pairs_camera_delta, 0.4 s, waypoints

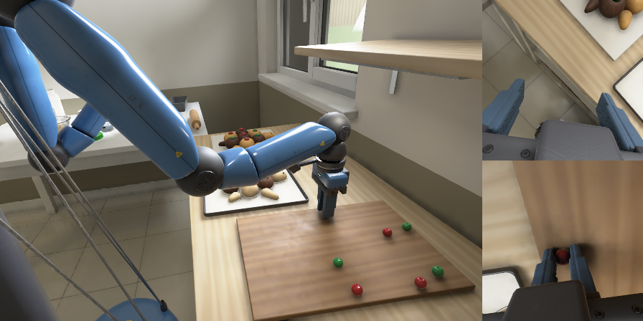R 223 129 703, 6 90 43, 15 42 -90, 21. L -293 -141 1009, 40 58 71, 74 24 -62, 94. Base. Camera 459, -6 -90 -43

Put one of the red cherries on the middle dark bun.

R: position x=+0 y=-4 z=-2 rotation rx=-0.1 ry=+0.2 rz=-0.4 grip=-3 | L: position x=+0 y=+0 z=+0 | base forward=+0 left=+0 turn_left=+0.0
